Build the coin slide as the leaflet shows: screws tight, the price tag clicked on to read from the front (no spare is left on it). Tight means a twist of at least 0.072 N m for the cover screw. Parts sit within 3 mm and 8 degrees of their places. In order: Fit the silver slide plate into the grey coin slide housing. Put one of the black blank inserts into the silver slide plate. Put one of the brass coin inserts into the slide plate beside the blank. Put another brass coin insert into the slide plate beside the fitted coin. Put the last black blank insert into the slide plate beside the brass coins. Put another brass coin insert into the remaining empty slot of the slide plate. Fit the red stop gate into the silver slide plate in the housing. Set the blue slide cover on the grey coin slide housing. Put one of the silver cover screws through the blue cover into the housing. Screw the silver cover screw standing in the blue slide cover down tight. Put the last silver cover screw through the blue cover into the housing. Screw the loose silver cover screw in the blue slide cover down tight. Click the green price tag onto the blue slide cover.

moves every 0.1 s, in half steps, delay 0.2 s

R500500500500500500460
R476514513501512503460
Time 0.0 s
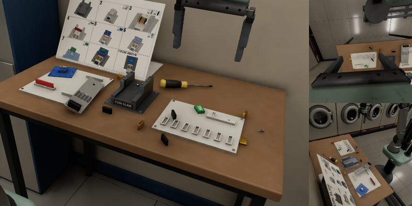C531 R528550381500600500408500538110e446489344

R442536535501528507460
R421548550502538510460
R417552553501542512464
R418552551501542513500
R417552553501540513500
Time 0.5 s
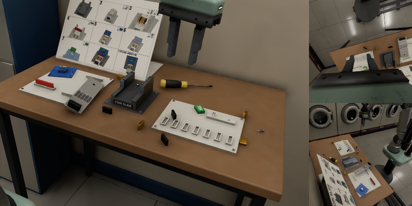C531 R515559389495600502419495558032e442488343

R417550553501540513500
R417550553499540513500
R418550551496540514500
R415550552496540514500
R417550553498542514500
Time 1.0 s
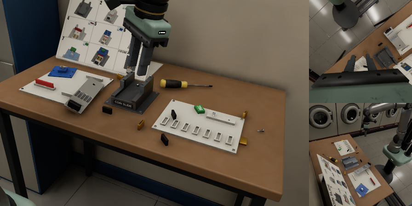C531 R492573404484599505448487585032e437487344

R418550551495540515500
R418552551493540515500
R417552553493540515500
R418552551493542516500
R420554552490546517500
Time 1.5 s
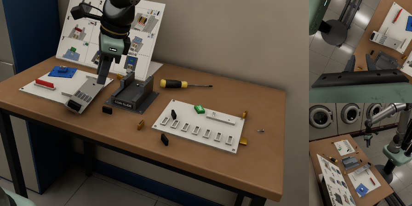C531 R468588419473596508487488598032e437488349

R429554545491540516500
R442556535494530513500
R464540521497518507500
R487516509
R499502502
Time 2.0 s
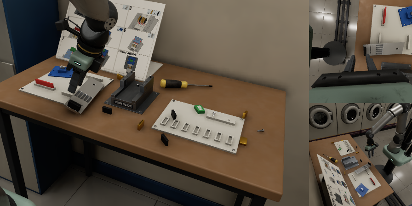C531 R449603430464592512523497597032e441491359

hold
hold
R502516505
R502540514501500498500
R503554519502500496500
R503554519502502496500
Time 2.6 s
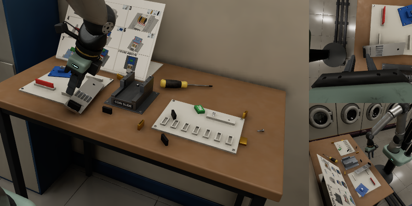C531 R449605432463592512524497597032e442492362

R498546514
R491536509
R489532504
R489532504
R492522503
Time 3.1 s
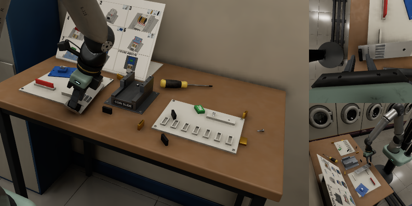C531 R448619436465593513525496597032e447498373

R496508500
hold
hold
R500500500500500500468
hold
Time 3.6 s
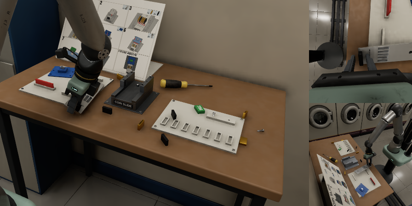C531 R447623436465593513525496597032e448499374

hold
hold
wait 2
R500470500
R506438501499500497500
R531426503498502490500
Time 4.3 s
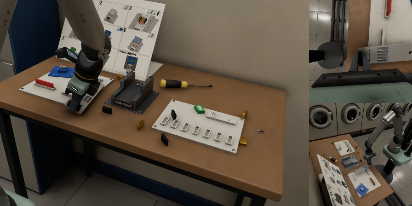C531 R447623436465593513525496597011e448499375

R562428504494506484500
R582436504490508482500
R592448506491510481500
R598468507489512475500
R594488505489512471500
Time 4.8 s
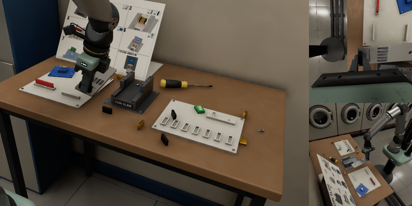C531 R459605437475597508529499596011e442494367

R566524504492510474500
R532550501494506480500
R513540501497504488500
hold
hold
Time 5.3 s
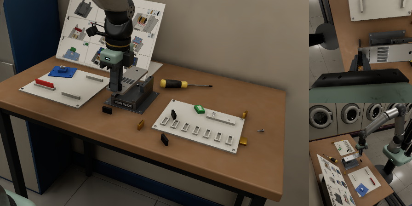C531 R479608438499600499538501592011e443497374

hold
R500502500
R500504500
R500508500e509502500
R500510500
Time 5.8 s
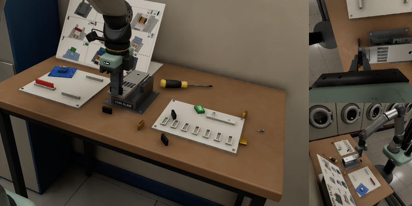C531 R479609438500600499539501592011e443497374

R500508500
R495504502503500499500
R497500501
R500498500
hold
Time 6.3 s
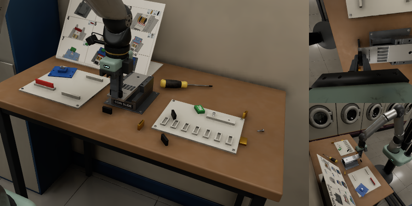C531 R479611438500600500539500592011e444498375

hold
R500514500
R502526501
R500526500
R500518500
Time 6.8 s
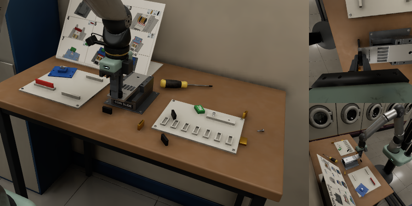C531 R479612438500600500539500592011e444498375

R500512500
R500512500
hold
hold
hold
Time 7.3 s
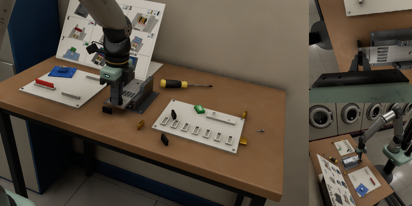C531 R479618438500600500539500592011e445500378

R500500500500500500510
hold
hold
hold
hold
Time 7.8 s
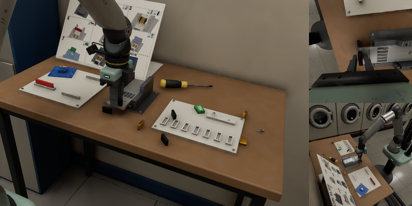C531 R479618438500600500539500592021e446500378

hold
R500454500
R504414500500496500500
R532430497500482500500
R567472497500470500525
R586504499499464502500
R589516498500464500500
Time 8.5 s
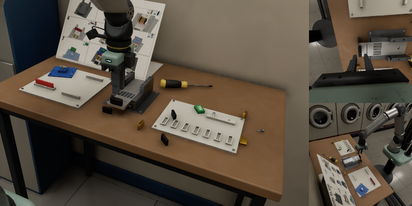C531 R484605438500600500530500595021e446497373

R589524498500466500500
R588526496500466500500
R587530497501464498500
R582534498501464498500
R567538497501472498500
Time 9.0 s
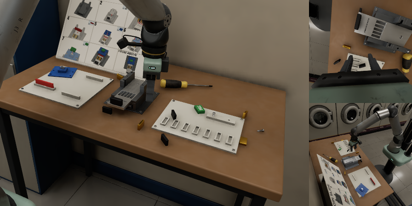C531 R509610437499600500496500600046e461506378

R551538499500482500500
R526522501500490500500
R509508500
hold
hold
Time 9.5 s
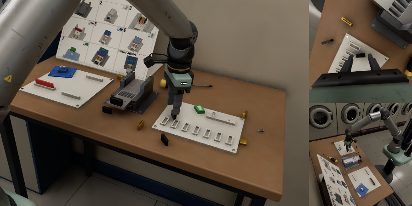C531 R523618436499600500476500597046e470513380

R499512502
R499522502501502498500
R499528502
R499524502500502500500
R500514500
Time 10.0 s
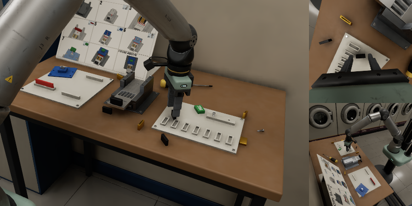C531 R523621436500600500477500597046e471513381

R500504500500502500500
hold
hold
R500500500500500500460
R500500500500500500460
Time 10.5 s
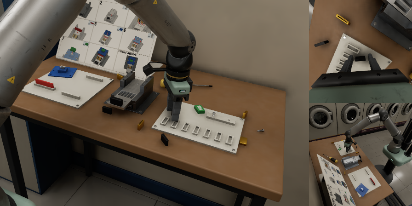C531 R523624437500600500478500598046e471515382

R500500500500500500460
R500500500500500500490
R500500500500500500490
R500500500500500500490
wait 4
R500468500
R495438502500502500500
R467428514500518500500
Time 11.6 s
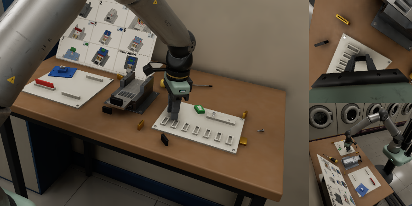C531 R523624437500600500478500598031e471515382

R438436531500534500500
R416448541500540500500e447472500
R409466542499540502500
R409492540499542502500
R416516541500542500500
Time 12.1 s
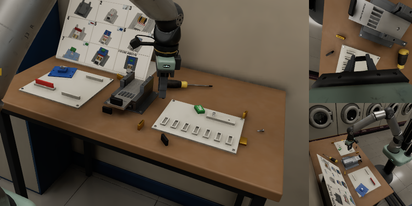C531 R508607444500600500504500600031e457506380

R435540532500538500500
R455554522500532500500
R478536510500518500500
R492512503
hold
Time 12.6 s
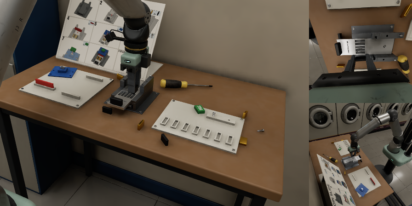C531 R490615452500600500537500593031e450507387

hold
R502502501
R503506499
R503510499
R500510500
R499508502
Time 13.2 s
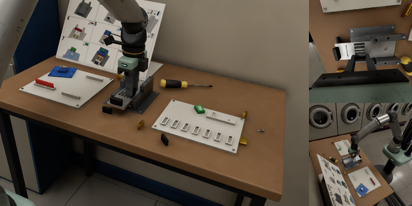C531 R490616452500600500538500593031e450508387

R497508501
R497506501
R500506500
hold
hold
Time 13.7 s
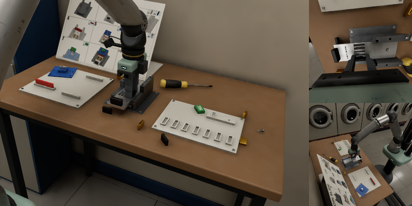C531 R490618453500600500538500592031e451509388

R501502498500502500510
hold
hold
hold
hold
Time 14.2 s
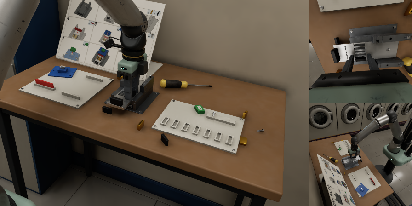C531 R490618452500600500539500592041e451509388

hold
R500454500
R502414496
R509434469
R517482442500502500505
R522514427500506500500
R521530424
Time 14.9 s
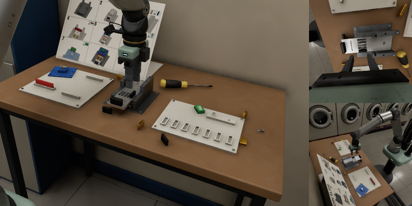C531 R492606446501600500539500592046e448502380

R521540428499504502500
R520542430
R517544442500502500500
R513542457500502500500
R505526478
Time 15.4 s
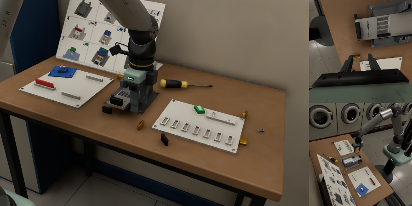C531 R497617427500600500543500591046e451500374

hold
R500500500
hold
R500502500
R500510500
R500522500500498500500
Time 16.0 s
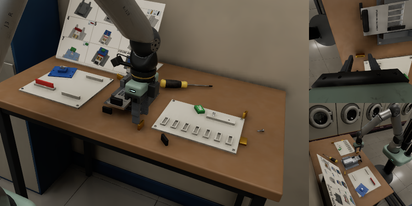C531 R498620424500600500543500590046e453500374

R501526498500496500500
R501524498500496500500
R500516500
hold
hold
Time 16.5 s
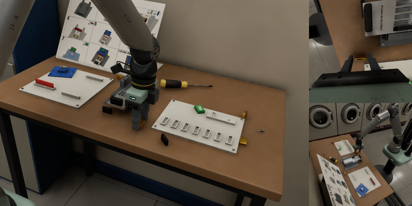C531 R498626423500600500541500591046e455503377

R500498500500500500460
R500500500500500500460
R500500500500500500469
hold
hold
hold
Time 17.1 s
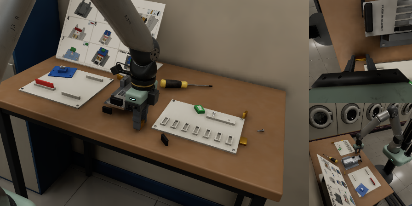C531 R498626423500600500541500591031e455503377

R500468500
R498438504
R492426523
R484428545
R477434560498498499500
R475444570
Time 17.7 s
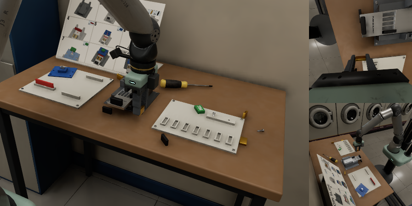C531 R497613427500600500541500591031e451499373

R474464578500498500500
R473486580
R478516564502498501500
R484542545
R489556530e516526533
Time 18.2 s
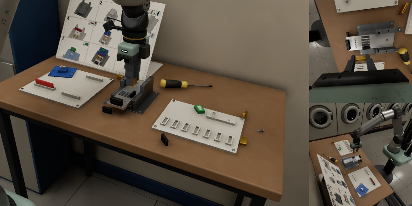C531 R490603447500600500539500592031e447501379

R493558521500498500500
R498538510
hold
hold
hold
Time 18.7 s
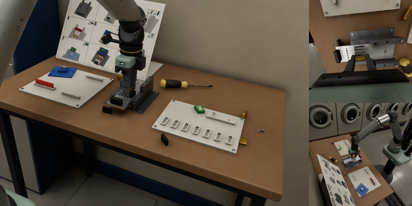C531 R488615454500600500538500592031e450507388

R501504498
R501506498
R501510498
R500510500
R497508501
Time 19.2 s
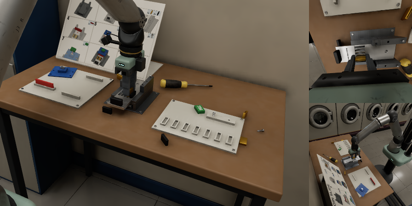C531 R488616453500600500538500592031e450508388

R497508503
R497512501
R500514500
hold
hold
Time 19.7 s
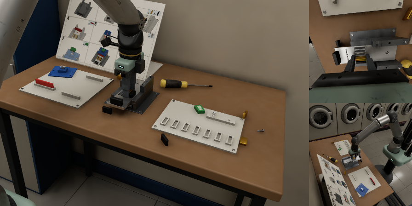C531 R487618453500600500538500592031e450508388

hold
R500502500500500500510
hold
hold
hold
hold
